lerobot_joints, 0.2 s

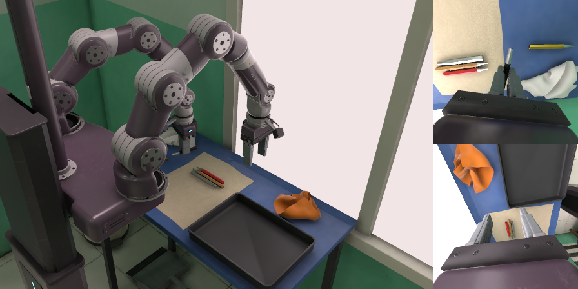R joints 7 26 21 98 0 35 -98, 450 -237 216, -1 0 -100, -100 -1 1, 60. L joints -14 46 29 83 -1 21 -3, 460 93 70, 0 0 -100, 30 95 0, 12. Torso joints 794. Base. Camera -444 -913 1041, 60 56 -58, 69 -72 1
{"right_j1.pos": 7.0, "right_j2.pos": 26.1, "right_j3.pos": 21.0, "right_j4.pos": 98.1, "right_j5.pos": 0.0, "right_j6.pos": 35.1, "right_j7.pos": -97.5, "right_grip.pos": 64, "left_j1.pos": -13.6, "left_j2.pos": 46.4, "left_j3.pos": 28.8, "left_j4.pos": 83.5, "left_j5.pos": -0.6, "left_j6.pos": 21.0, "left_j7.pos": -3.4, "left_grip.pos": 13, "t1.pos": 794.4, "forward.pos": 0.0, "left.pos": 0.0, "turn_left.pos": 0.0}

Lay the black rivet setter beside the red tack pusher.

{"right_j1.pos": 7.1, "right_j2.pos": 26.0, "right_j3.pos": 21.1, "right_j4.pos": 98.2, "right_j5.pos": 0.0, "right_j6.pos": 35.0, "right_j7.pos": -97.5, "right_grip.pos": 64, "left_j1.pos": -14.9, "left_j2.pos": 46.5, "left_j3.pos": 28.5, "left_j4.pos": 83.1, "left_j5.pos": -0.5, "left_j6.pos": 21.7, "left_j7.pos": -10.8, "left_grip.pos": 0, "t1.pos": 794.4, "forward.pos": 0.0, "left.pos": 0.1, "turn_left.pos": 0.0}
